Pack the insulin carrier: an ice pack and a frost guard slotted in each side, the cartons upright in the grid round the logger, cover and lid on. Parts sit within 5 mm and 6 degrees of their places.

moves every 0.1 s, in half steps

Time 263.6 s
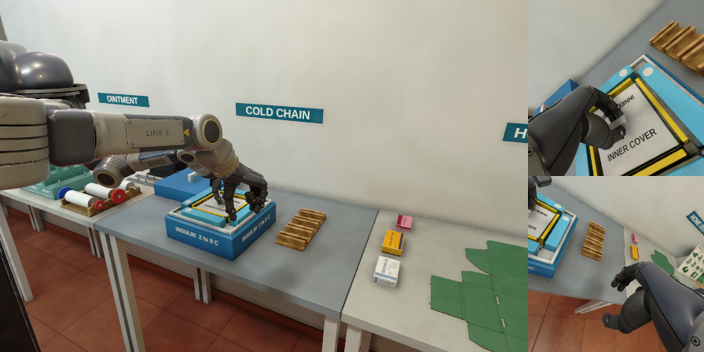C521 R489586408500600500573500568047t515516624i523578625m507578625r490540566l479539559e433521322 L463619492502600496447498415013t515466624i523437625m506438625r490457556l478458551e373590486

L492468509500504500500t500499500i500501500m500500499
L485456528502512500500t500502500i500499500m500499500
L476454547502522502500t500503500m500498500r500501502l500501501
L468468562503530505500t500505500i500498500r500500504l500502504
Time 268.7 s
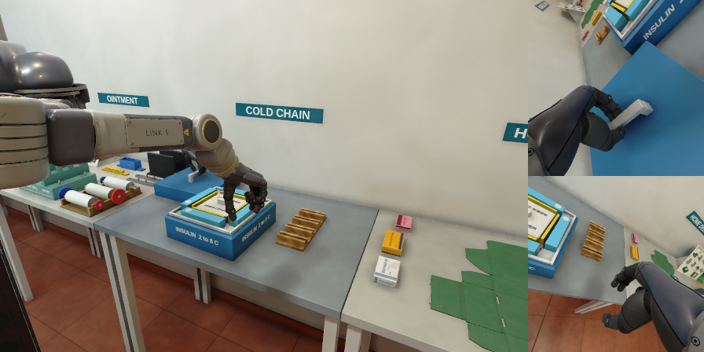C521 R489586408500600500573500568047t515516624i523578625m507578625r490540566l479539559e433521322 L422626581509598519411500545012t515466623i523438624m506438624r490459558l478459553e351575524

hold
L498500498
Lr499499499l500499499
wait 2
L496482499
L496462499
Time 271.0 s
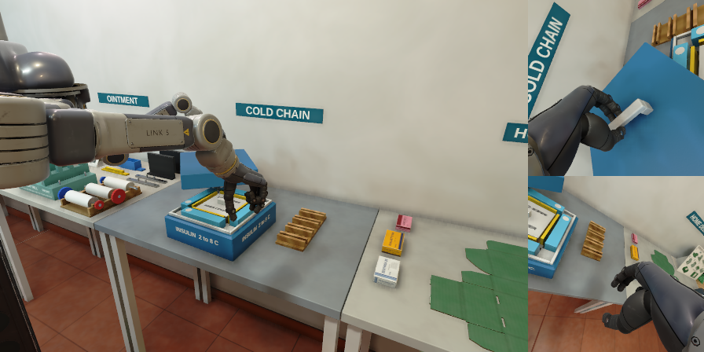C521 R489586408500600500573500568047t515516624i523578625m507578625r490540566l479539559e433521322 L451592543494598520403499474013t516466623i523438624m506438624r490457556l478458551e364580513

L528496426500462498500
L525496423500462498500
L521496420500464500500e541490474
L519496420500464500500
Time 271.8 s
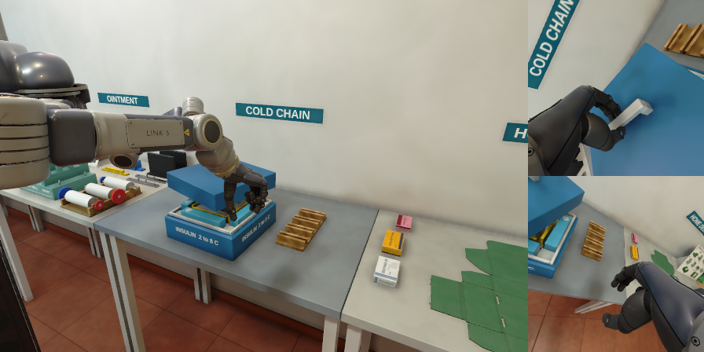C521 R489586408500600500573500568047t515516624i523578625m507578625r490540566l479539559e433521322 L461592508485598514432500427013t516466623i523438624m506438624r490457556l478458551e382577497

L511502421498466500500
L508508428500470500500
L504518452500480500500
L502522478500490498500
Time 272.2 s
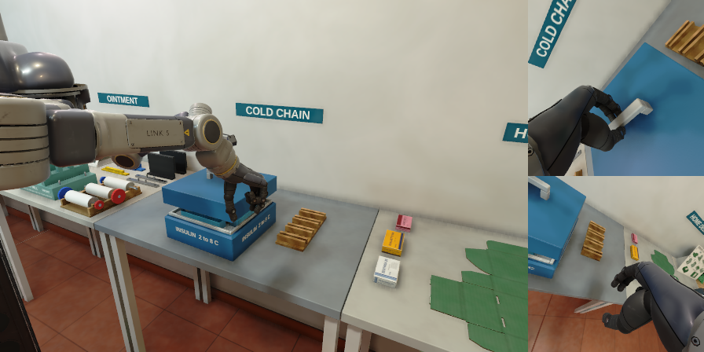C521 R489586408500600500573500568047t515516624i523578625m507578625r490540566l479539559e433520322 L463595493482598511449500414013t516466623i523438624m506438624r490457556l478458551e389574487

L497514493
L496502499498500500500
hold
L496494499500500500500
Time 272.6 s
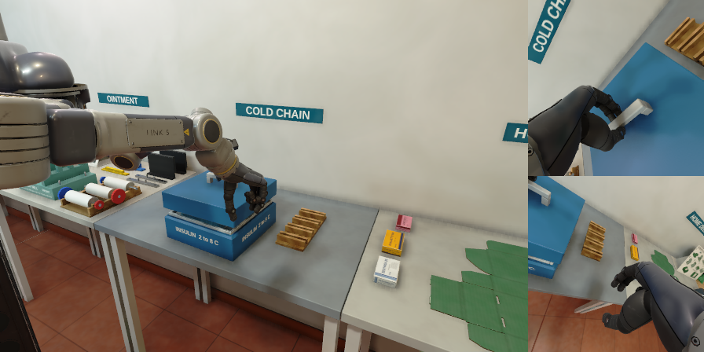C521 R489586408500600500573500568047t515516624i523578625m507578625r490540566l479539559e433520322 L463597492482598510451499413013t516466623i523438624m506438624r490457556l478458551e389574486

hold
hold
L492498501503502496500t501479492m499511495
L486498500503502492500
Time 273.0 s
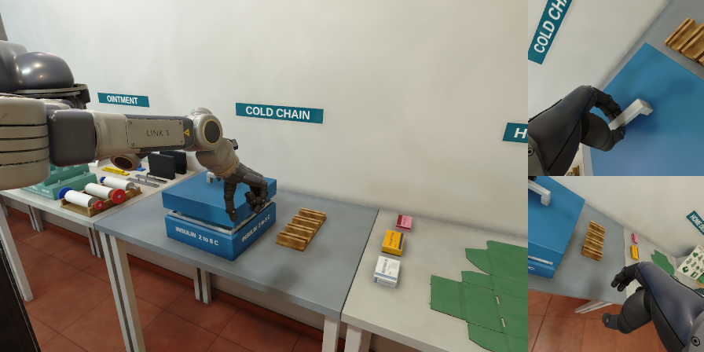C521 R489586408500600500573500568047t515516624i523578625m507578625r490540566l479539559e433521322 L463597492483598511450501413013t516466623i523438624m506438624r490457556l478458551e388575486

L480500497504502490500
L478502496506504491500
L484510497503502492500
L492514497
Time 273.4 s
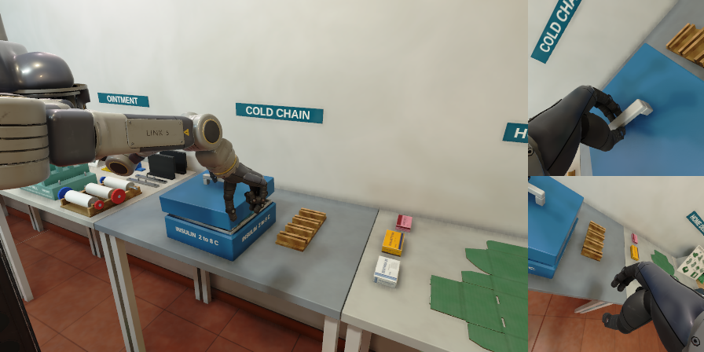C521 R489586408500600500573500568047t515516624i523578625m507578625r490540566l479539559e433521322 L460599491490599514449506414013t515466623i523438624m505439624r490457556l478458551e384580487

L502510500
L510502504
L510502504500500502500
L504506501499502504500
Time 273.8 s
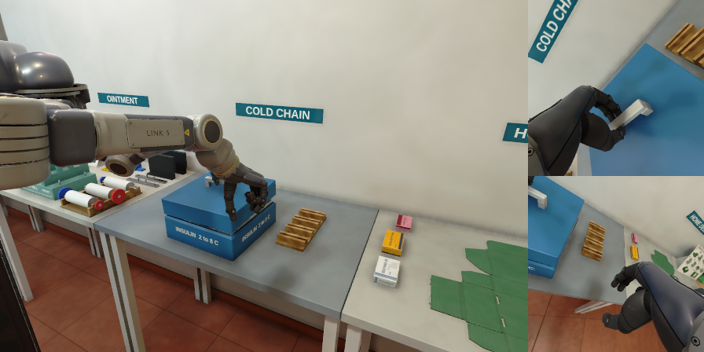C521 R489586408500600500573500568047t515516624i523578625m507578625r490540566l479539559e433521322 L462601492489598514449506414013t515466623i523438624m505439624r490457556l478458551e384580487

L502508500499500506500
L500508502499500506500
L500510502497500506500
L498512502
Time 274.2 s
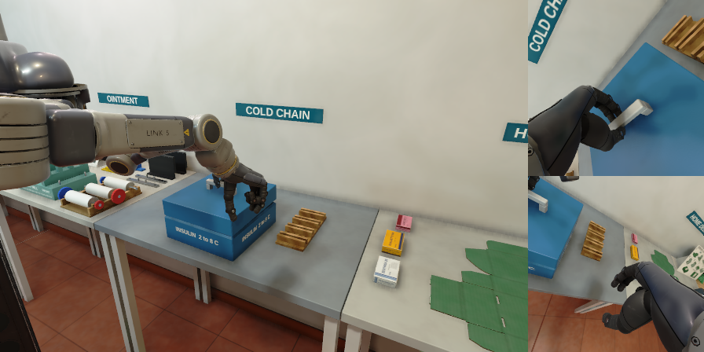C521 R489586408500600500573500568047t515516624i523578625m507578625r490540566l479539559e433521322 L463604492484598512449502414013t515466623i523438624m505439624r490457556l478458551e385579486

L498506500500500502500
L496500499
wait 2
Lt500483494i499509497m500508496
L496496499t500494498i500503499m500503499
Lt500501500i500499500m500499500
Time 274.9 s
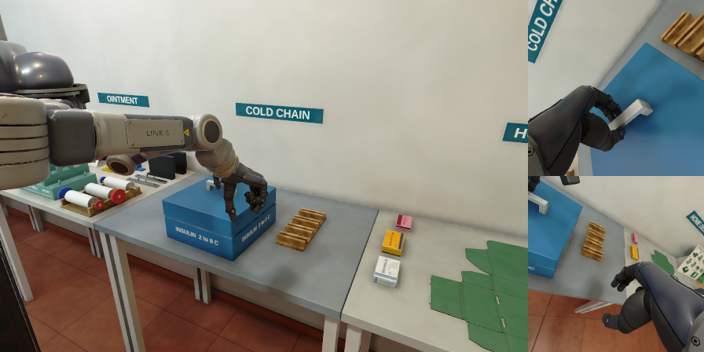C521 R489586408500600500573500568047t515516624i523578625m507578625r490540566l479539559e433521322 L463605492483598512449502414013t515466623i523438624m505438624r490457556l478458551e386578486

L496494499t500502500i500498500m500498500
L496480501t500503500i500497500m500497500
L489462504t500500499i500499500m500500499
L465452519498502498500t500506500i500495500m500495500r500500501l500500501e490500527
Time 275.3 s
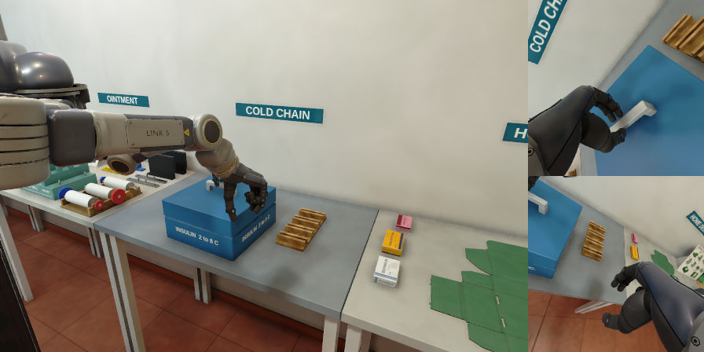C521 R489586408500600500573500568047t515516624i523578625m507578625r490540566l479539559e433521322 L462601492483598512448502414019t515469623i523435625m505436624r490457556l478458551e386578487

L440452533498506498500t500506501r500501504l501502503
L418466545496506497500t500510501i500492500m501491501r500503505l501503504
L405480551497506495500t500506501i500495501m501495501r500502506l500501504
L400488555497508495500t500507501i500494501m501494501r500501503l500500502
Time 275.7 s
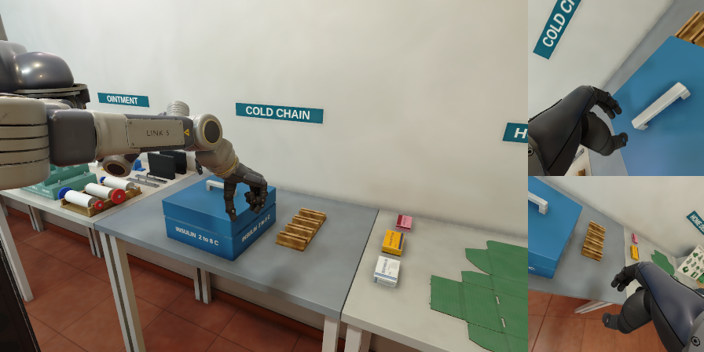C521 R489586408500600500573500568047t515516624i523578625m507578625r490540566l479539559e433521322 L446593501487599511445502417035t515478624i523428625m506428625r490460561l478460555e375584495

L400490553496508497500t500504500r500500502l500500502
L402492553496506497500t500505500i500496500m500495500r500500502
L402492553496506497500t500502500m500498500l500500502e423532510
L400492555496508497500t500504500i500496500m500496500r500500502
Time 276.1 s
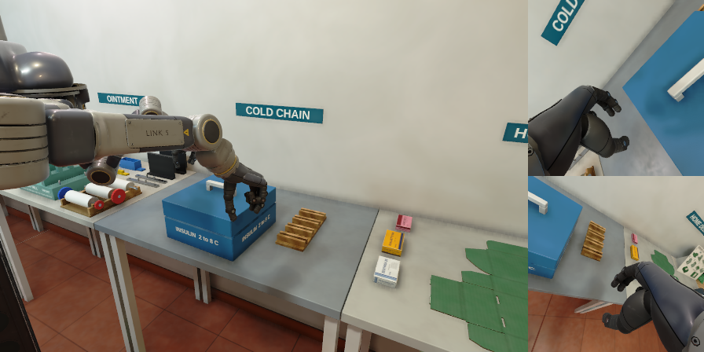C521 R489586408500600500573500568047t515516624i523578625m507578625r490540566l479539559e433521322 L425591513491599509440501420045t515483624i523423625m506423625r490460564l478460557e357593498

L400492555496508497500m500497500r500500502l501500502
L402490553496506497500t500505500i500496500m500495500r500500502
L402490553498506498500m500497500
L402492553498508498500t500505500i500496500m500496500l500501501
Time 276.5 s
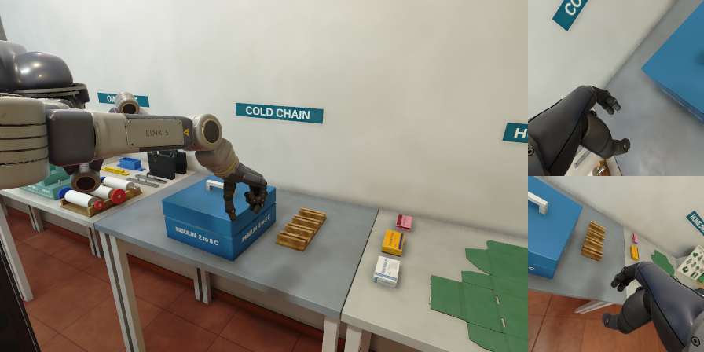C521 R489586408500600500573500568047t515516624i523578625m507578625r490540566l479539559e433521322 L404589525494600507436501423054t514487624i523419625m506419625r490460566l479460559e342599495

L402492553496508497500
L402492555494508497500t501504500i500496500m500496500
L402492555496508497500i500496500m500497500
L402492553496508497500t500504500i500496500m500496500
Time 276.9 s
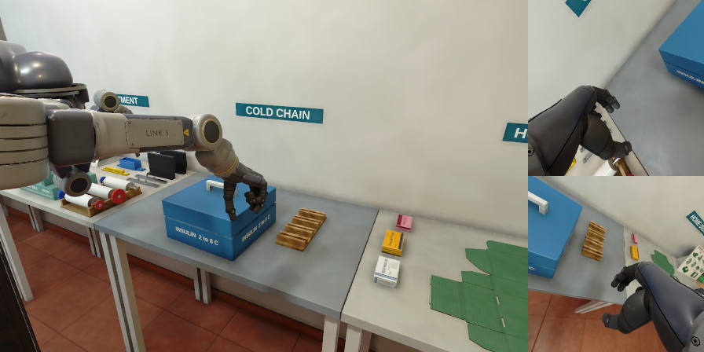C521 R489586408500600500573500568047t515516624i523578625m507578625r490540566l479539559e433521322 L383588537497600504431501428062t515492624i523415626m506415625r490460566l478461560e334601491

L403492551496506497500i500497500m500497500e471496516
L406492552496506497500t500504500i500497500m500496500e470492521
L413492547496506497500t500503500i500497500m500497500
L434496534496506497500
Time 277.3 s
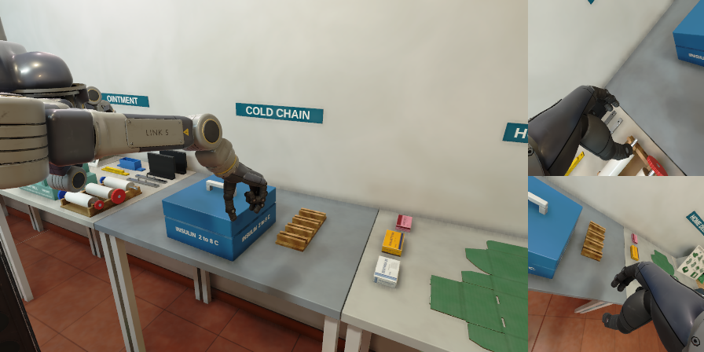C521 R489586408500600500573500568047t515516624i523578625m507578625r490540566l479539559e433521322 L363586548500600501428501431070t515496624i523411626m507410625r490460566l478461560e328599495

L456498523
L478500511
L493500503
hold
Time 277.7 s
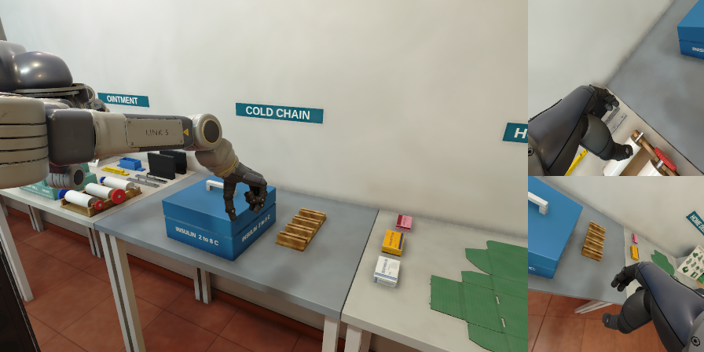C521 R489586408500600500573500568047t515516624i523578625m507578625r490540566l479539559e433521322 L357586551500600500427500432072t515497624i523410626m507410625r490460566l478461560e326599496

hold
hold
hold
hold
